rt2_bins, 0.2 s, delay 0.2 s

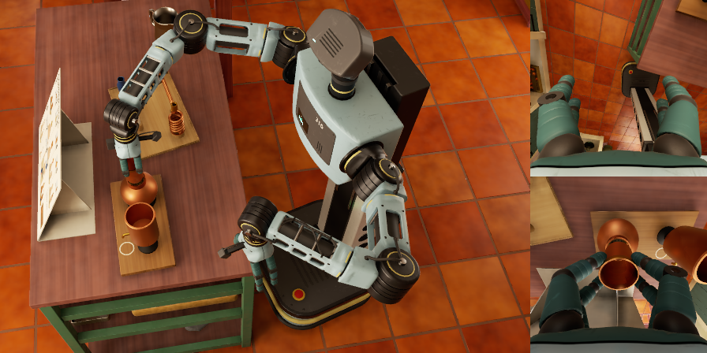R 575 -193 979, 3 1 -100, 21 98 2, 30, tips 19 -22 130, 19 24 131, -19 27 131, -19 -26 131. L 406 261 1089, 0 0 -100, 0 -100 0, 112, tips 19 66 131, 19 -66 131, -19 -66 131, -19 66 131. Base. Camera 690 796 2445, -26 -46 -85, -90 43 4

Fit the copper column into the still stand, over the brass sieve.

0 128 128 123 128 128 128 220 128 128 128 128 128 128 128 128 128 128 128 128 128 128 128 128 128 128 0 128 128 128 128 128 128 128 128 128 128 128 128 128 128 128
